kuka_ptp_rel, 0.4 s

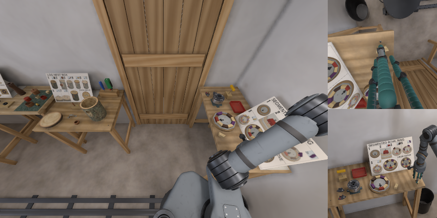R joints -27 56 35 142 -12 0 92, 420 -52 58, 4 -2 -100, -95 32 -4, 46. Torso joints 853. Base. Camera 2 210 821, 52 36 -78, 57 -82 0

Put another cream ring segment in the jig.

PTP_REL {A1 -3.21, A2 5.17, A3 2.69, A4 -1.89, A5 -3.00, A6 -0.92, A7 1.51}
